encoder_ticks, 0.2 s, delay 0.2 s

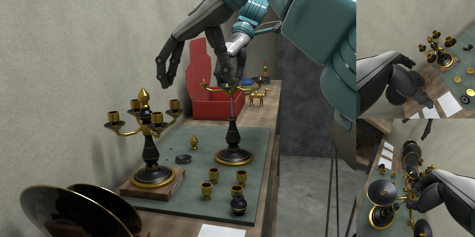R joints 115 36 -108 124 72 -41 42, 414 -15 242, 4 7 -100, 52 85 8, 21, tips 15 29 124, 21 66 125, 4 64 125. L joints 61 67 -27 135 69 -100 52, 418 298 312, 0 0 -100, -100 0 0, 96, tips 15 12 123, 21 -106 124, 4 -106 125. Torso joints 318. Camera 268 810 408, 34 -89 -30, -94 -33 -8
3359,2452,819,3460,2862,1587,2527,21,15,29,124,21,66,125,4,64,125,2743,2812,1743,3583,2832,914,2637,96,15,12,123,21,-106,124,4,-106,125,318

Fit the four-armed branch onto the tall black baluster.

3352,2451,817,3458,2854,1589,2528,6,18,56,114,20,48,119,5,54,121,2743,2812,1743,3582,2832,914,2637,96,15,12,123,21,-106,124,4,-106,125,318
